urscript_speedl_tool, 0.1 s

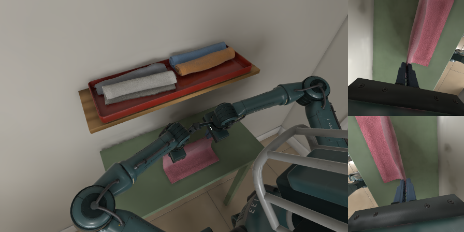R 139 701 516, -13 95 28, -42 -31 85, 4. L -23 703 432, -14 95 28, 42 31 -85, 4. Base. Camera 836, -1 75 67, 100 1 0

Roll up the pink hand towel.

speedl(in_tool([-0.002, 0.069, 0.126, 0.18, -0.01, 0.00]), a=5) # right
rq_move(245) # right
speedl(in_tool([0.001, -0.063, 0.115, -0.15, -0.02, 0.01]), a=5) # left
rq_move(246) # left
set_base([0.000, 0.000, 0.00])
